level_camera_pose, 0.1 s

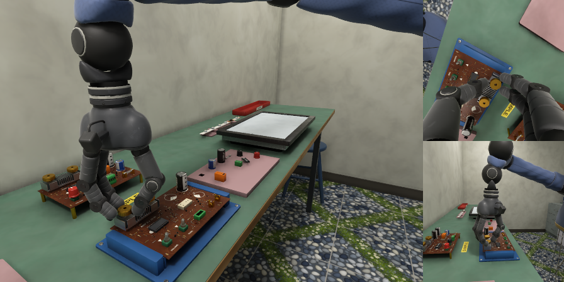R -153 237 377, -1 100 2, -99 -1 13, 22, tips 0 -22 177, 15 22 178, -15 23 179. Camera 311, 0 31 95, 100 1 0
R462559344499600502401499513022t500500500i500500500m500500500

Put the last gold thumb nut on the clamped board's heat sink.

R462559344499600502401499512025t500498500i500501500m500502499
